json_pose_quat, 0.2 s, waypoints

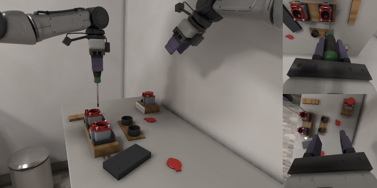R 294 -175 346, 29 60 -74, 91 -42 1, 50. L 227 103 262, 1 -1 -100, 81 59 0, 29. Base. Camera -353 -271 372, 91 30 -30, 33 -94 4
{"right": {"position": [0.294, -0.175, 0.346], "rotation": [0.190, -0.787, -0.502, -0.303], "gripper": 0.050}, "left": {"position": [0.227, 0.103, 0.262], "rotation": [0.005, 0.453, 0.891, -0.002], "gripper": 0.029}, "base": [0.000, 0.000, 0.000]}

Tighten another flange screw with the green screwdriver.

{"right": {"position": [0.294, -0.176, 0.346]}, "left": {"position": [0.227, 0.102, 0.262], "rotation": [0.005, 0.453, 0.891, -0.004], "gripper": 0.000}}
